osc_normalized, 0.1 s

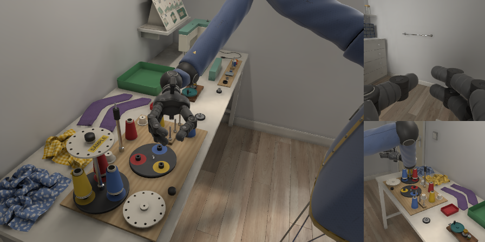R 529 272 1090, -61 79 -7, 79 61 -2, 18, tips 0 -21 177, 15 19 178, -15 19 178. Base. Camera 223 684 1503, 45 -67 -58, -81 -58 4

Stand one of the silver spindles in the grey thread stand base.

[0.008, -0.011, -0.004, -0.020, -0.006, -0.049, 0.77, 0.000, 0.000, 0.000, 0.000, 0.000, 0.000, 0.000, 0.000, 0.000, 0.000, 0.000, 0.000]
